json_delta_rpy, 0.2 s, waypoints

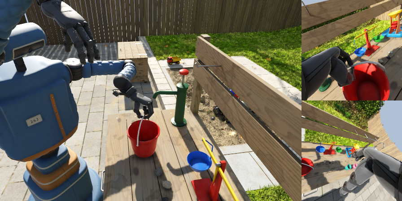R 536 14 1388, 0 0 -100, 100 0 0, 96, tips 17 -13 122, 29 106 124, 6 107 125, -18 107 121. L 566 282 989, 32 -19 -93, -88 -43 -21, 0, tips 17 -38 107, 24 -48 108, 6 -44 72, -13 -40 64. Camera 1017 -299 1568, -49 68 -54, 81 59 0

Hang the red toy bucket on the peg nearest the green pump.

{"right": {"position": {"x": 0.2, "y": -1.2, "z": -0.2}, "rotation": {"roll": 0.1, "pitch": 0.0, "yaw": 0.0}}, "left": {"position": {"x": 5.0, "y": 7.6, "z": 33.4}, "rotation": {"roll": 0.0, "pitch": 0.1, "yaw": 2.0}, "thumb": {"thumb_x": 0.9, "thumb_y": -6.9, "thumb_z": -2.4}, "index": {"index_x": 0.2, "index_y": 4.0, "index_z": -3.0}, "middle": {"middle_x": 0.0, "middle_y": 0.0, "middle_z": -3.0}, "ring": {"ring_x": 0.0, "ring_y": 0.0, "ring_z": -3.0}}}
